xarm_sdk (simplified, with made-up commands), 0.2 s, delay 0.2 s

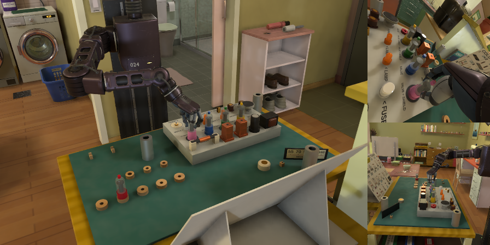R 474 108 113, 1 2 -100, 55 84 2, 18, tips 12 24 104, 22 55 105, 8 54 105, -9 36 47, -19 35 43. Base. Camera 1367 -146 640, -85 21 -49, 27 96 -4
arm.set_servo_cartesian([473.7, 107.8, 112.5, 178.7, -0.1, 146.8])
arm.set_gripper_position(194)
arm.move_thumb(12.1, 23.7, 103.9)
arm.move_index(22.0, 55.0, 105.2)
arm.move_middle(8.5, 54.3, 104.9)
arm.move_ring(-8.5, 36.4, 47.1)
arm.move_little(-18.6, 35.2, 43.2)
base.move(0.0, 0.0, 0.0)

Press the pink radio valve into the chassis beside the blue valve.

arm.set_servo_cartesian([471.8, 108.7, 114.2, 178.8, -0.2, 147.1])
arm.set_gripper_position(296)
arm.move_thumb(12.4, 17.5, 104.1)
arm.move_index(20.8, 61.2, 105.2)
arm.move_middle(9.5, 60.5, 104.9)
arm.move_ring(-8.6, 36.6, 46.8)
arm.move_little(-18.4, 35.1, 43.3)
base.move(0.0, -0.1, 0.0)
